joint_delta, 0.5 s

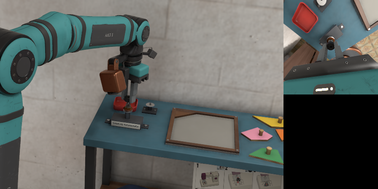R joints 39 2 101 0 76 -171, 540 -391 101, 0 0 -100, -74 -67 0, 23. Camera -778 -137 787, 87 -20 -45, -18 -98 7

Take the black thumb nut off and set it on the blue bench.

R483472525500504565477
